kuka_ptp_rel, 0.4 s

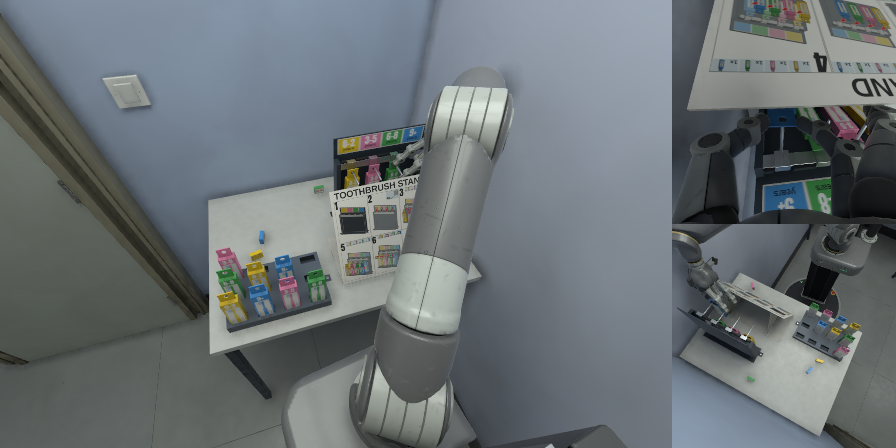R joints 39 42 -11 70 2 78 -161, 588 -445 228, 23 11 -97, 11 98 14, 34, tips 0 -31 176, 30 108 169, 0 26 178, -30 108 169. Torso joints 752. Base. Head -23 49. Camera 11 126 819, 60 -26 -75, -39 -92 0

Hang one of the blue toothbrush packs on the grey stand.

PTP_REL {A1 -0.32, A2 5.24, A3 0.89, A4 -9.01, A5 -1.84, A6 4.97, A7 0.14}
GRIP(19.5)
SET_thumb({thumb_x 0.0, thumb_y -1.1, thumb_z 0.8})
SET_index({index_x 0.0, index_y 4.8, index_z -2.4})
SET_middle({middle_x 0.0, middle_y 1.3, middle_z 1.4})
SET_ring({ring_x 0.0, ring_y 4.7, ring_z -2.2})
